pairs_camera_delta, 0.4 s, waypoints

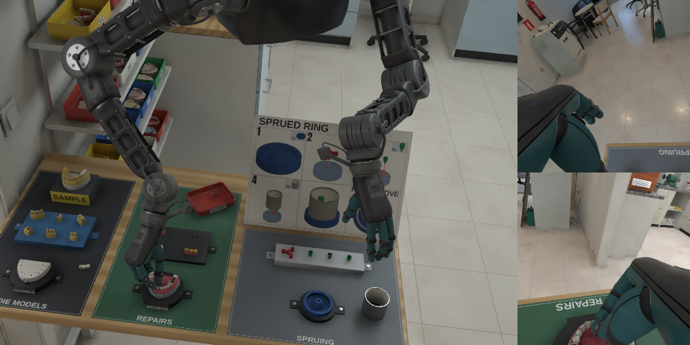R -243 257 1392, 21 88 43, -64 45 -62, 0, tips 17 39 123, 17 54 125, 7 44 67, -10 42 59. L 214 135 1257, -11 78 62, -39 -60 69, 96, tips 15 12 123, 21 -106 124, 4 -106 125, -13 -107 122. Camera 2053, 6 -77 -63

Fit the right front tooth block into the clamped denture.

R: position x=+0 y=+3 z=+4 rotation rx=+0.1 ry=+0.0 rz=+0.0 thumb thumb_x=-1 thumb_y=+3 thumb_z=+0 index index_x=+0 index_y=-3 index_z=-1 middle middle_x=+0 middle_y=+0 middle_z=+0 ring ring_x=+0 ring_y=+0 ring_z=+0 | L: position x=+0 y=+0 z=+0 rotation rx=+0.0 ry=-0.1 rz=-0.1
